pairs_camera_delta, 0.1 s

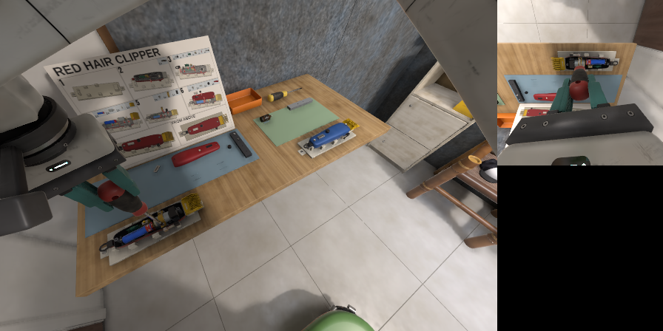R -209 45 267, -2 56 83, -76 53 -38, 31. Base. Head -28 54. Camera 1304, 0 -58 -81

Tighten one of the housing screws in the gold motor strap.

position x=-1 y=+1 z=+1 rotation rx=+0.0 ry=+16.6 rz=+23.2 grip=-10 | base forward=+0 left=+0 turn_left=+0.0
